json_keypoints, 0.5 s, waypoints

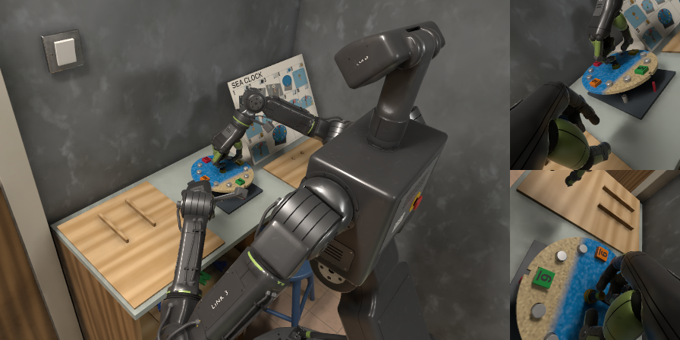R 492 -110 89, 2 -11 -99, 26 96 -10, 14, tips 17 26 106, 17 68 108, 6 44 74, -10 40 66, -21 39 59. L 387 81 99, 6 -35 -93, -82 52 -25, 15, tips 15 -26 124, 15 -68 125, 6 -43 74, -10 -41 66, -22 -39 60. Base. Camera -164 679 864, 45 -65 -61, -77 -63 9
{"right": {"points": [490.0, -96.6, 208.2, 487.3, -126.5, 90.7, 496.4, -93.6, 87.2], "thumb": [17.2, 26.4, 106.1], "index": [17.1, 67.8, 107.5], "middle": [6.3, 43.8, 73.7], "ring": [-9.6, 40.2, 65.8], "little": [-21.5, 39.5, 59.3]}, "left": {"points": [379.5, 122.8, 211.3, 372.7, 89.5, 94.9, 400.9, 71.5, 103.5], "thumb": [15.3, -26.0, 124.4], "index": [15.2, -68.0, 125.5], "middle": [6.3, -43.1, 73.7], "ring": [-9.5, -40.7, 65.9], "little": [-21.7, -39.1, 59.6]}, "base": [0.0, 0.0, 0.000]}

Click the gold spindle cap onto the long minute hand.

{"right": {"points": [490.8, -100.3, 196.7, 488.2, -128.6, 78.9, 497.2, -96.9, 75.8], "thumb": [16.5, 26.2, 106.2], "index": [17.2, 66.1, 105.9], "middle": [6.3, 43.5, 73.3], "ring": [-9.6, 40.1, 65.4], "little": [-20.9, 39.4, 58.6]}, "left": {"points": [379.4, 122.7, 211.3, 372.8, 89.6, 94.9, 400.8, 71.6, 103.5], "thumb": [15.4, -26.0, 124.4], "index": [14.5, -67.4, 125.6], "middle": [6.5, -43.6, 73.6], "ring": [-9.6, -40.8, 65.4], "little": [-21.5, -39.1, 59.7]}, "base": [-0.1, 0.0, 0.000]}
